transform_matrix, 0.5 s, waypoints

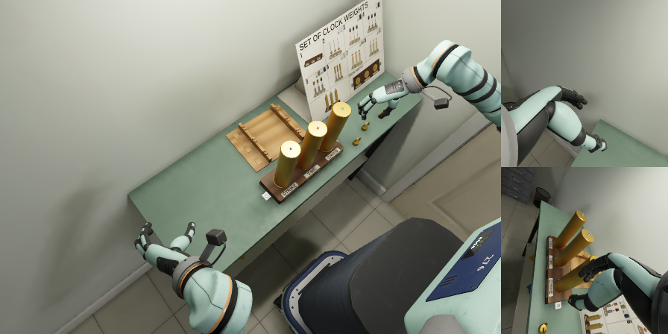R 413 -244 232, -3 2 -100, 68 73 -1, 34, tips 13 16 104, 20 63 106, 5 63 105. L 468 350 322, 63 -44 -64, -58 -82 0, 66, tips 13 0 105, 20 -79 106, 5 -79 105. Base. Camera 265 337 866, 34 -31 -89, -65 -76 2
right matrix: -0.733 0.679 -0.027 0.413 0.679 0.734 0.016 -0.244 0.031 -0.007 -1.000 0.232; gripper: 0.034; thumb: 0.013 0.016 0.104; index: 0.020 0.063 0.106; middle: 0.005 0.063 0.105
left matrix: 0.521 -0.577 0.629 0.468 -0.372 -0.816 -0.442 0.350 0.768 -0.004 -0.640 0.322; gripper: 0.066; thumb: 0.013 0.000 0.105; index: 0.020 -0.079 0.106; middle: 0.005 -0.079 0.105
base: 0.000 0.000 0.000

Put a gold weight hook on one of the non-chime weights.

right matrix: -0.956 0.294 -0.001 0.426 0.294 0.956 0.000 -0.308 0.001 0.000 -1.000 0.088
left matrix: 0.521 -0.577 0.629 0.469 -0.372 -0.817 -0.441 0.350 0.768 -0.004 -0.640 0.322; thumb: 0.012 0.000 0.105
